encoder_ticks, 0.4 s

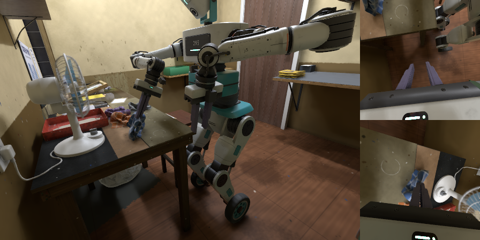R joints 79 20 -92 110 50 -89 1, 486 -28 848, 48 -1 -88, 88 0 48, 3. L joints 99 77 -106 125 96 -74 -43, 352 277 861, 0 -21 -98, -100 0 0, 40. Torso joints 321. Base. Camera 714 744 1134, -47 -79 -38, -84 53 -6
2949,2270,1002,3294,2614,1036,2063,3,3175,2921,837,3472,3135,1207,1556,40,321,0,0,2048

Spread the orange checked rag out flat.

2907,2267,957,3346,2537,1022,2133,4,3175,2921,837,3472,3135,1207,1557,40,321,0,0,2048
